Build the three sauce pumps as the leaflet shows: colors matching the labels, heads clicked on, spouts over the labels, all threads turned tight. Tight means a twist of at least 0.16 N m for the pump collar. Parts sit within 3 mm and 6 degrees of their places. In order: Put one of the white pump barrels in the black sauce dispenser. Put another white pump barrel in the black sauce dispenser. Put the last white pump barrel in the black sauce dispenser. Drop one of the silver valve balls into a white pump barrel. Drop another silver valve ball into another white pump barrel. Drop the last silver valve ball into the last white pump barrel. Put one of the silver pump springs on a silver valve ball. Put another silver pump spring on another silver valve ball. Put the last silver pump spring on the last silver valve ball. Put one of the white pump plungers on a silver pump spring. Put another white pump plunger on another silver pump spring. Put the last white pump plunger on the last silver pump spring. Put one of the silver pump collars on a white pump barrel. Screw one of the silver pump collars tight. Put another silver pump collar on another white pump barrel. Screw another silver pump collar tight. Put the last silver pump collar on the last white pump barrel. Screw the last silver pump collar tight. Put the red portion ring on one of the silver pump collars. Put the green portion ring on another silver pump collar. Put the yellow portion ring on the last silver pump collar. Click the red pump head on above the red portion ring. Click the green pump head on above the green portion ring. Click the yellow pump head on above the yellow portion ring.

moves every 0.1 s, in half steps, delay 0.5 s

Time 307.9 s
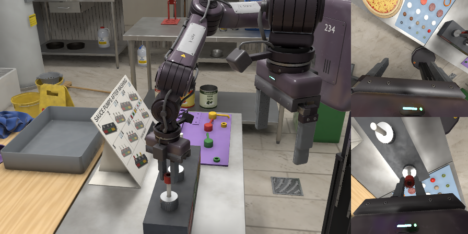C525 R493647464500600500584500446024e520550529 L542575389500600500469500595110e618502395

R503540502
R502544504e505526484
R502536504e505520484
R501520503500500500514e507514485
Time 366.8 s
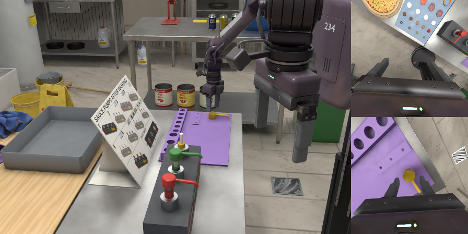C525 R538683656500600500563500578053e581557629 L542575390500600500469500595110e618502395

R501536498e450504490
R503532499e451506488
R504526498
R503512499
hold
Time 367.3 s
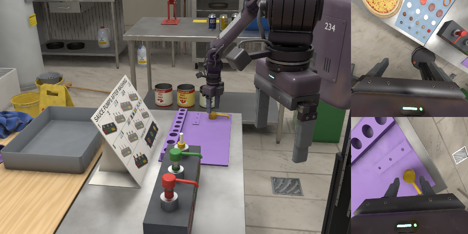C525 R538686656500600500563500578053e576558628 L542575390500600500469500595110e617502395

hold
R501498498500500500472
hold
hold
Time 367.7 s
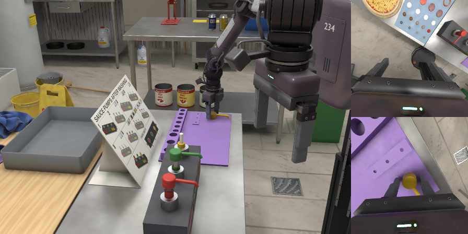C525 R537693656500600500563500578053e568559626 L542575390500600500469500595110e618502395

hold
hold
hold
hold
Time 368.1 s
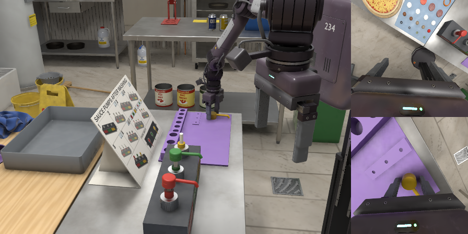C525 R538693656500600500563500578053e568559626 L542575390500600500469500595110e618502395

hold
hold
R498490480
R492480460
R486468435500498500500e531478510
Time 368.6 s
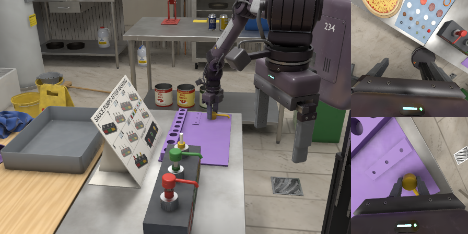C525 R538693656500600500563500578036e568559626 L542575390500600500469500595110e618502395

R481458413e534474509
R479454402500498500500e531480507 Le496500500
R477454401500496500500
R477454401
R475454400499498502500
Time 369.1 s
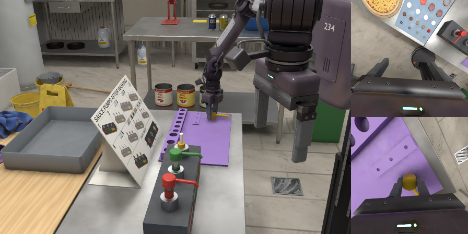C525 R536690648500600500563500578036e573557628 L542575390500600500469500595110e618501395

R477456401500498500500
R477454401
R477454401498498499500
R477454401
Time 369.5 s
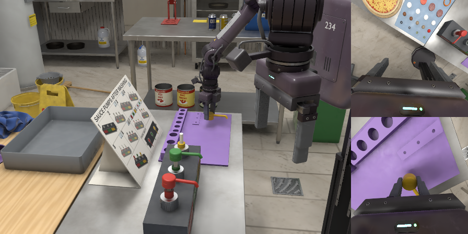C525 R531681629500600500561500579036e580553629 L542575390500600500469500595110e617502395

R477456401500496500500
R477456401
R477454401500498500500
R477454401
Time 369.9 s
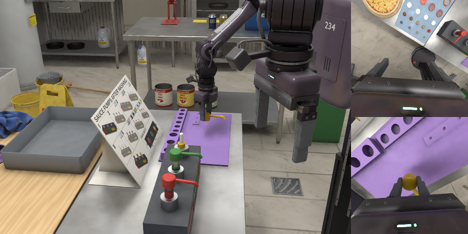C525 R524670605500600500560500580036e578553629 L542575390500600500469500595110e617501395

R478454399500498500500
R478454399500496500500
R479454402
R479454402498498499500e417500451
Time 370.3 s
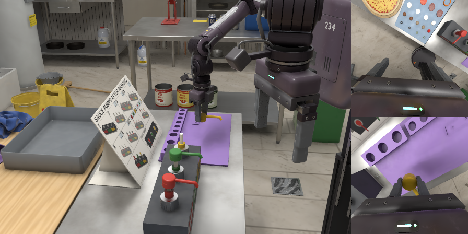C525 R520661586500600500558500581036e568556626 L542575390500600500469500595110e618502395

R477456401e417492441
R476454403500498500500e416478431 Le496500502
R479458402500496500500e422462421
R478466406e430452416
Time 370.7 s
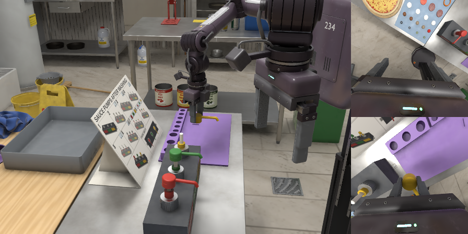C525 R513650561500600500557500582036e552558619 L542575390500600500469500595110e618502395

R484488431e451462434
R493510462e473478457
R500512486e488490478
hold
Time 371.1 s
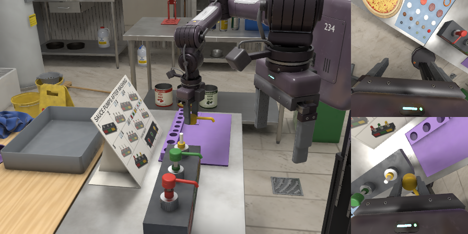C525 R508641542500600500555500583036e535553605 L542575390500600500469500595110e618502395

hold
hold
hold
hold
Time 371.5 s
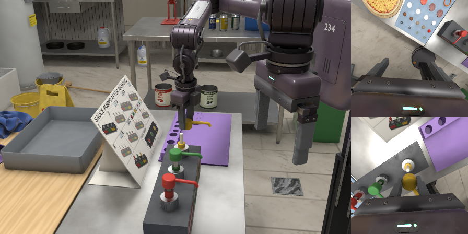C525 R505640529500600500555500584036e528547595 L542575389500600500469500595110e618502395

R502500501
hold
hold
hold
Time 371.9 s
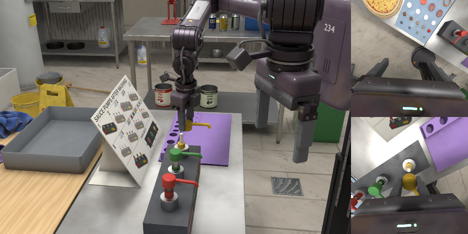C525 R505640529500600500555500584036e528547595 L542575390500600500469500595110e618502395

R492506509500498500500
R483512516
R483512516500498500500
R486508510
R494508506
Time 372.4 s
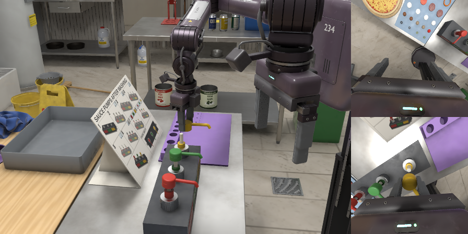C525 R505640529500600500555500584036e528547595 L542575390500600500469500595110e618502395

R501510503
R504510500
R503510499
R502514501
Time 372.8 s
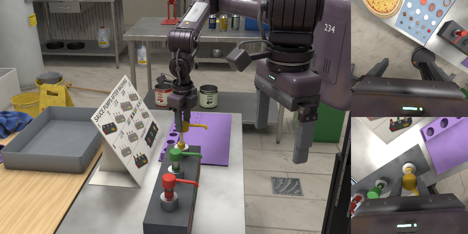C525 R502643531500600500553500585036e528548595 L542575390500600500469500595110e618502395

R502518501
R502518501
R503524502
R502528504
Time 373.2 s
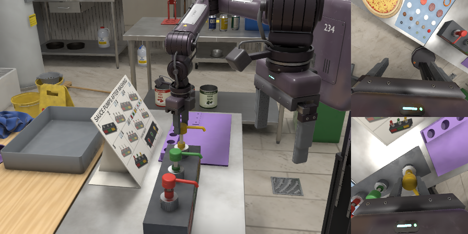C525 R501646532500600500553500585036e528549595 L542575390500600500469500595110e618502395

R504530505
R504530505
hold
hold
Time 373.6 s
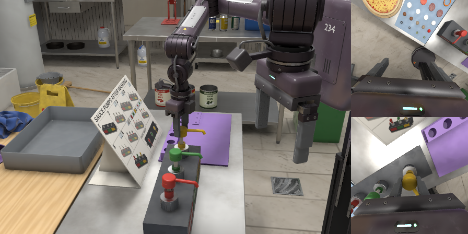C525 R501648531499600500553500585036e527551594 L543575390500600500469500595110e618502395

hold
R504512505
R503502507501500498517
R504500505
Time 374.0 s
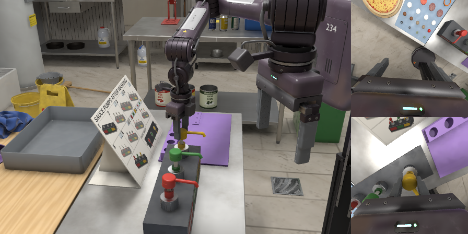C525 R501649531499600500553500585036e527551594 L543575389500600500469500595110e617502395

R504500505500500500500
hold
hold
hold
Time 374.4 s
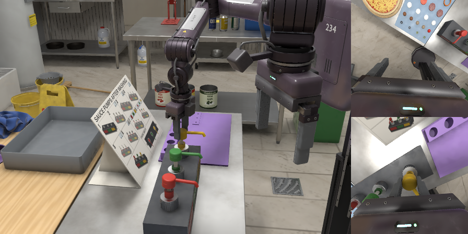C525 R501649531500600500553500585036e527551594 L542575389500600500469500595110e617502395

R503494499
R501478498
R503458499
R509428501e507462504
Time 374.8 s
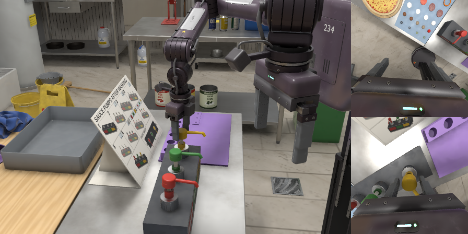C525 R501650532500600500553500585053e527551595 L542575390500600500469500595110e618502395

R522410499e512434503
R553422495e516440505
R581450491e515462507
R575472493e511470502
